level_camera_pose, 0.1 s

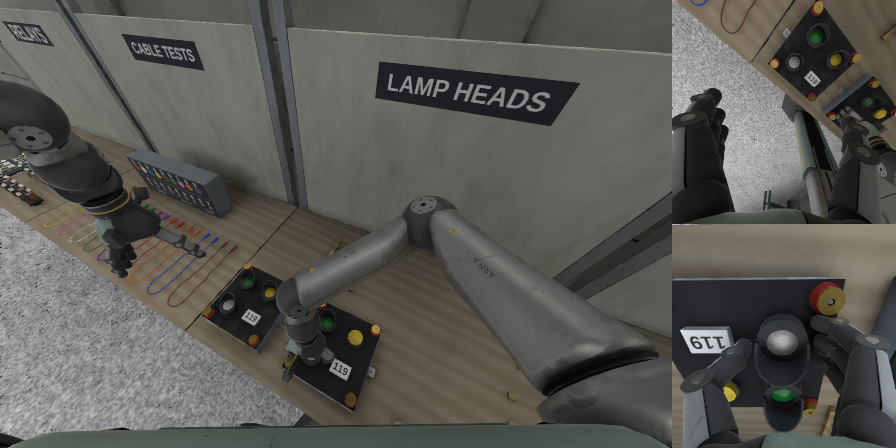R -70 716 175, 0 100 0, -92 0 38, 69, tips 0 -46 144, 23 37 146, 0 41 146, -23 36 146. L -382 410 286, 0 100 -1, 98 0 18, 126, tips 0 76 145, 23 -74 147, 0 -74 147, -23 -74 147. Base. Camera 800, 0 73 69, 100 0 0
R483679294500600500408500538069t500500500i500500500m500500500r500500500 L404603321500600499598500518126t500500500i500500500m500500500r500500500 B500500500

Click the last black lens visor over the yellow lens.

R483677294500600500408500538072t500498501i500505501m500502501r500507501
